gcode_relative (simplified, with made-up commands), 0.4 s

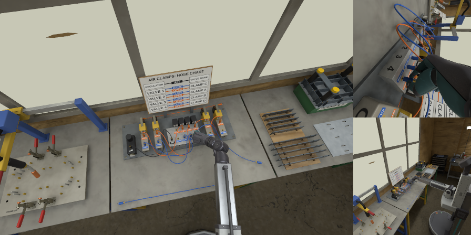R 911 -98 86, 74 -16 -66, 18 98 -4, 0, tips 16 40 121, 16 62 122, 7 33 70, -8 29 65, -17 30 57. Base. Camera 493 103 1165, 47 -7 -88, -19 -98 -2

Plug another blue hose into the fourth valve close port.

G91 G1 X-0.3 Y-1.2 Z-1.9 A1.7 B0.5 C0.0 S0.0
M100 (thumb) 3.2 14.2 -10.1
M100 (index) 4.0 -17.3 -8.1
